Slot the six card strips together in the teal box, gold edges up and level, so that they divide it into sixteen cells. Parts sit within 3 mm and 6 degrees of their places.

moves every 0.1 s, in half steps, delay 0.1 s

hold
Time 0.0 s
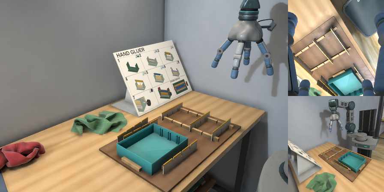C522 R586557457500600500446500416160t500407658i593500658m500593658r407500658e633501408

Ri503500499r497500499
Ri511500495r489500495
Ri518500490r482500490
Ri521500487r479500487
hold
Ri513500491r487500491
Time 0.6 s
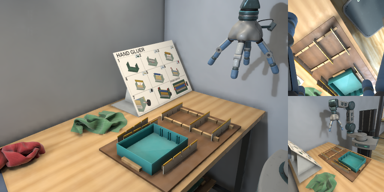C522 R586557457500600500446500416160t500407658i611500648m500593658r389500648e633501408

Ri508500494r492500494
Ri507500494r493500494
Ri505500496r495500496
hold
Re506500492
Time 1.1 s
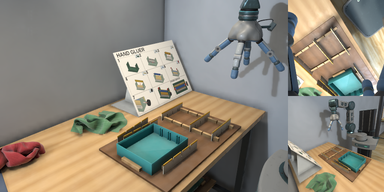C522 R586557457500600500446500416160t500407658i623500639m500593658r377500639e633501408

hold
Re510500487
hold
hold
Re503502490
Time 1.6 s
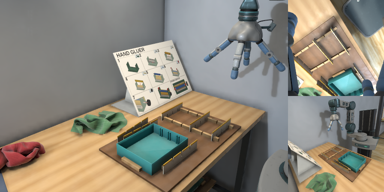C522 R586557457500600500446500416160t500407658i624500638m500593658r376500638e635501406

R494500495500502500500t500509500m500491500
R482506481500508500500t500512500m500488500
R469510471500514500500t500511500m500489500
R456518462500522500500t500511499m500490499
R447522454500528500500t500511500m500489500e492508504
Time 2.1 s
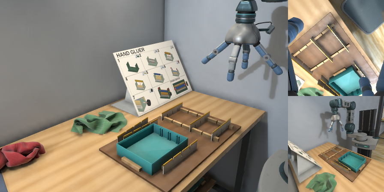C522 R582559453500600500440500420144t500419658i624500638m500582658r376500638e635501405

R445524453500534500500t500511500m500489500e488508509
R445526453500538500500t500512500m500489500e487504513
R448526453500540500500t500511500m500489500
R448524453500540500500t500511500m500489500
R445524453500544500500t500512500m500489500
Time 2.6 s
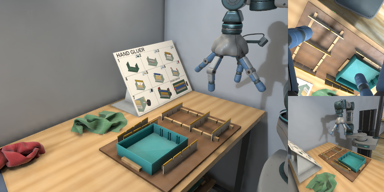C522 R567566440500600500417500445111t500436658i624500638m500566658r376500638e633503408

R445524453500546500500t500512500m500489500
R446524452499548502500t500512500m500489500
R448524453499548502500t500512500m500488500
R448524453499548502500t500512500m500488500
R445524453499548502500t500513500m500488500
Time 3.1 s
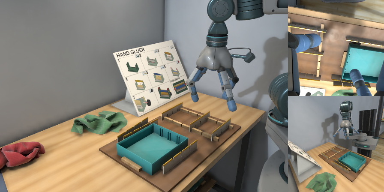C522 R553572427500600501401501485077t500454658i624500638m500551658r376500638e625502413

R447524454499550502500t500513500m500487500
R447524454499548502500t500513500m500487500
R448524453499546502500t500513500m500487500
R446524452499546502500t500513500m500487500
R445526453499544502500t500512500m500487500
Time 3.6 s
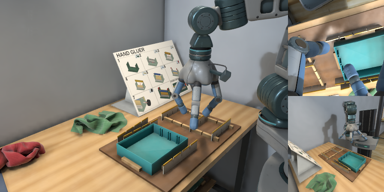C522 R539579415500600501404500528040t500474658i624500638m500533658r376500638e611501416

R447528454500542500500t500506499m500487499
R450532457500538500500t500503499m500496499
R455540460499534502500t500511495i498500502m500485493r502500502
R463552466499532502500t500501500i499500500m500496499r501500500
R474556475499526502500t500508496i498500502m500485493r502500502
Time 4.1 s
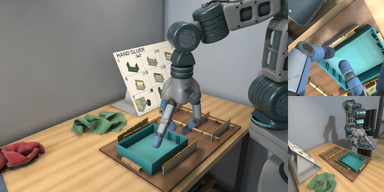C522 R526588403501600500420500560011t500487655i624500639m500517655r376500639e595501414

R485550486499516502500t500513492i495500504m500477486r505500504
R494536495499508502500t500498501i501500499m500503502r499500499
R498518499t500502499i498500502m500497499r502500502
R500504500t500492504i503500497m500511506r497500497
R502498501500500500500t500501500i500500501m500499500r500500501
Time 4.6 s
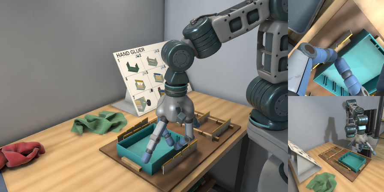C522 R523598400500600500427500569000t500490654i622500640m500509653r378500640e586502412

Rt500495502i502500498m500505503r498500498
R500500500t500504498i497500502m500493497r503500502
R494502491505500504500t500509495i494500505m500486492r506500505
R487506480508500509500t500509495m500487492
R480510467510500510500t500494504i504500497m500509505r496500497
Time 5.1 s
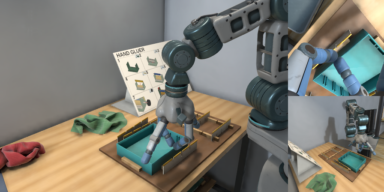C522 R522598399499600502428498569000t500491653i619500642m500506652r381500642e586502412

R474512458510500510500
R472520454510500510500t500493504
R474528458510500510500
R481538468510500510500
R489542482509500512500
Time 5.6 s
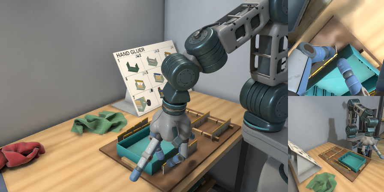C522 R515603389490599511429485568012t500484658i624500639m500516657r376500639e580502406

R496538492509500512500
R500526497509500512500
R503514500507500508500
R505504504
R505500506
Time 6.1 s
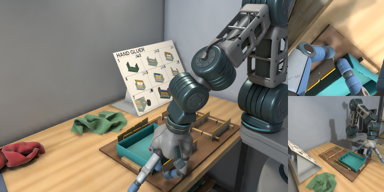C522 R514611388482597518430474567013t500484658i624500638m500516657r376500638e575503401

R507500508
R510500507
R508500509
R508500509
R508500509
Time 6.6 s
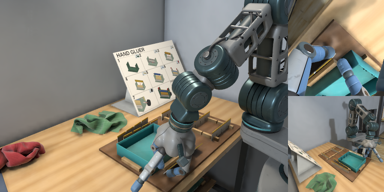C522 R516611390481597518430474567013t500484658i624500638m500516657r376500638e577502403

R507498508
R505498504
R500500500
R497500498
R494496495
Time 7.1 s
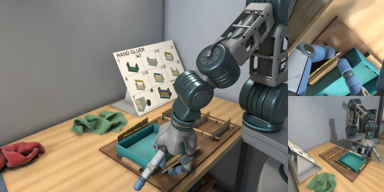C522 R517611391482597518430474567013t500484658i624500638m500516657r376500638e578502404

R495490494
R495482494
R496476495
R498482499
R500492500
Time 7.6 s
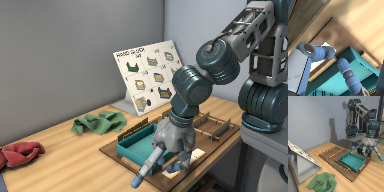C522 R516607389481597518430474567013t500484658i624500638m500516657r376500638e579502404

hold
hold
R500482500500500497500
R499464502496500495500
R504458508493500492500
R512462517494500491500
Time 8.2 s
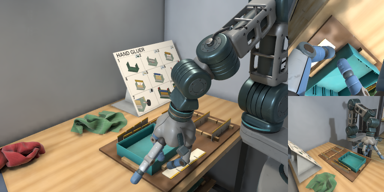C522 R516602389483597517430476567013t500484658i624500638m500516657r376500638e581501406

R529476535494500491500
R543490553494500491500
R555498570493500492500
R562498577493500492500
R566500578494500491500
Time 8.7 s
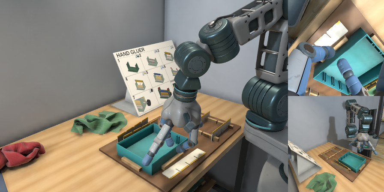C522 R525597400491599511428485568013t500484658i624500638m500516657r376500638e592501412

R565502577494500491500
R560504573494500491500
R555508567494502491500
R540516550494502491500
R524518531494500491500
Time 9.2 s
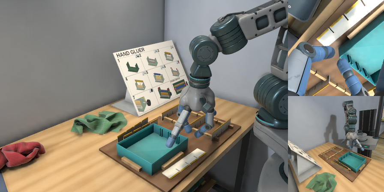C522 R541598420498600505428495569013t500484658i624500638m500516657r376500638e607501415

R510512513
R502504504
hold
hold
hold
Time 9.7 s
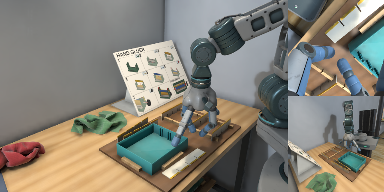C522 R545600424502600503427499569013t500484658i624500638m500516657r376500638e606501415

R493500492502488501500t500494500m500506500
R485500486502476501500t500482500m500518500
R484500485502468501500t500476500m500529500
R485500486502466501500t500465500m500537500
R485500486500464500500t500462500m500540500
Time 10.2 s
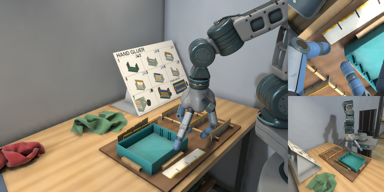C522 R542601421501600504416498555051t500465658i624500638m500535658r376500638e605501415

R485500486500464500500t500459500m500541500
R488500489500466500500t500470499m500530499
R490498490502466501500t500483499
R488498489502466501500
R488500489500464500500
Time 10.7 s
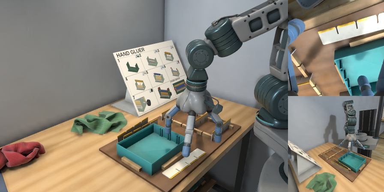C522 R539600419499600505404498528142t500419658i624500638m500580658r376500638e603501415

R490500490501464498500
R490500490503466500500m500501500
R488500489502466501500
R490500490502466501500
R489500492503466500500
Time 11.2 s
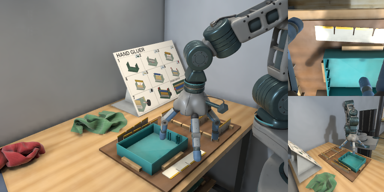C522 R536600416498600506400498496146t500417658i624500638m500582657r376500638e601501415

R490500490503466500500
R488500489501466498500
R490500490501466498500
R488500489503466500500
R487500487503464500500
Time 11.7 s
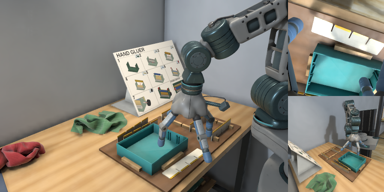C522 R533600413496600506407499464146t500417658i624500638m500583657r376500638e598501414

R487500487503464500500
R487500487503466500500
R487498487503466500500
R484500485503468500500
R482500484505474504500
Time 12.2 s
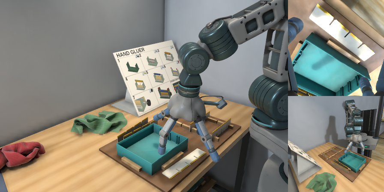C522 R529600410494600507423501436146t500417658i624500638m500583657r376500638e596501414

R485500483505482506500
R493498490504492505500
hold
hold
hold
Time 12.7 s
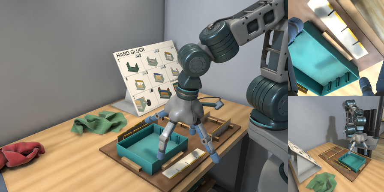C522 R526600407490599510433501426146t500417658i624500638m500583657r376500638e594501413

R499512502
R499524502
R498534499
R498540499
R500544500
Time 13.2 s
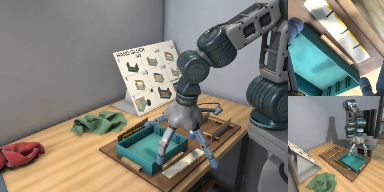C522 R526606407491599510433501426146t500417658i624500638m500583657r376500638e592501412

R500542500
R500532500
R500522500502500501500
R502514501
R504506501
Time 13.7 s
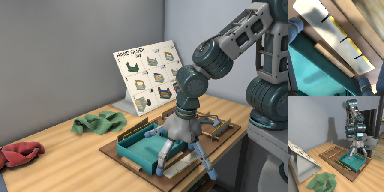C522 R526615407490599510433501426146t500417658i624500638m500583657r376500638e585502411

R506502499
R507500500
R509500502
R512500501500498500500
R514500501
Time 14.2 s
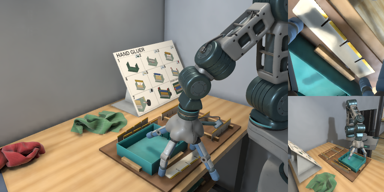C522 R528615407490599510433501426146t500417658i624500638m500583657r376500638e586502411

R514500501500496500500
R516500502e520502507
R519500502498496499500e520504507
R522500501e520504503
R517500501500496500500e519502502
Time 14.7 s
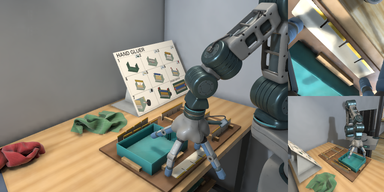C522 R532615407490599509435501424146t500417658i624500638m500583657r376500638e590502412

R519500502
R514500501500496500500
R514500501
R513500500
hold
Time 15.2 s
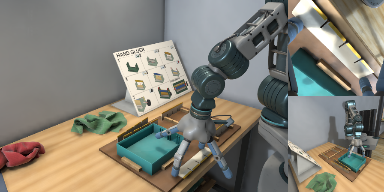C522 R536615407489599509437501422146t500417658i624500638m500583657r376500638e595502413

hold
R497498500
R494492501
R494480501
R496466499
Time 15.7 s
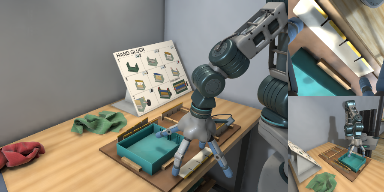C522 R536614407490599509437501422146t500417658i624500638m500583657r376500638e595502413

R497452500
R499446502
R500454500
R498468499
R498482499
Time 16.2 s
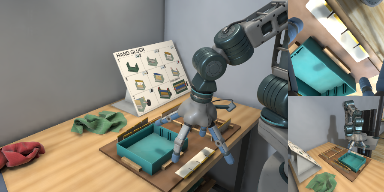C522 R536602408489599509437501422146t500417658i624500638m500583657r376500638e603501415

hold
hold
hold
Rt500520501m500485502
Rt500530503m500483503
Rt500519505m500483503
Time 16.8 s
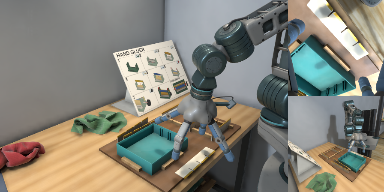C522 R536601407490599509437501422132t500427659i624500638m500577658r376500638e604501415

Rt500513504m500483501
Rt500513503m500483500
Rt500518501m500486500
Rt500519500m500489499
Rt500519499m500492498
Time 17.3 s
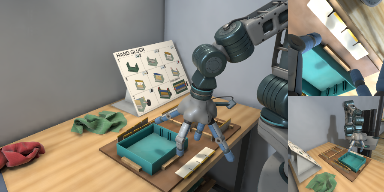C522 R536601407490599509437501422079t500455664i624500638m500554660r376500638e604501415

Rt500519498m500494498
Rt500519497m500495498
Rt500519495
Rt500515496
hold
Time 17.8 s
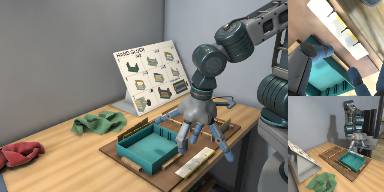C522 R536601407490599509437501422043t500484659i624500638m500546658r376500638e604501415

R502500497499510502500
R506500492498528503500
R506500489495542504500e506502492
R506500489495546504500
R507502490494548505500
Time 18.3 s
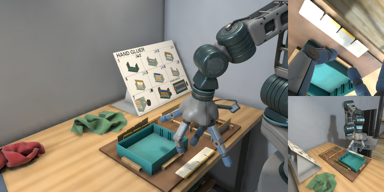C522 R537601406490599510422498438036t500490658i624500638m500545657r376500638e604501415

R503504492494548505500
R502504494495548504500
R505504494495546504500
R504504495495546504500
R504506495495548506500
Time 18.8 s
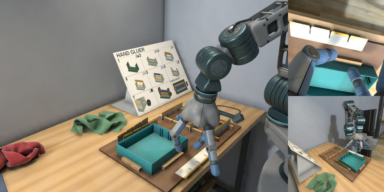C522 R538602404490599509403492477036t500490658i624500638m500545657r376500638e605501414

R504506495495548506500
R504506495495546504500
R502506497495546504500
R501506496494548505500
R502508497494548505500
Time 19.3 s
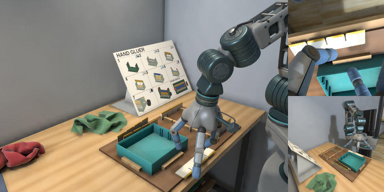C522 R539603403489599510403488521036t500490658i624500638m500545657r376500638e604501414

R502510497495546504500
R502510497495546504500
R501510496495548504500
R502516497498540506500
R502522497503524510500
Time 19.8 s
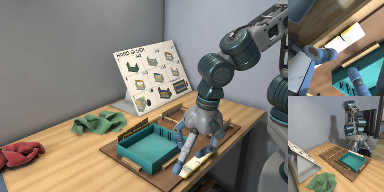C522 R539606402490599510422486561036t500490658i624500638m500545657r376500638e603502413

R502526497509512512500
R502528497510504513500
R501522498509500512500
R500510500505500506500
hold
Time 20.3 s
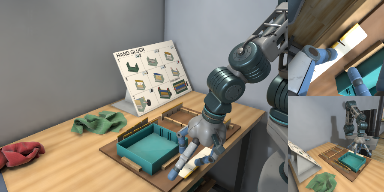C522 R539612402481597517429474566036t500490658i624500638m500545657r376500638e602502410

hold
hold
R502502501
R502506501
R502508501
R502508501
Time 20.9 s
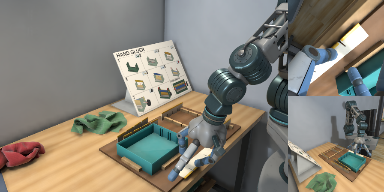C522 R539613402481597518429474566036t500490658i624500638m500545657r376500638e601502410

R504508498
R505508496
R504508495
R504506495
R502506497
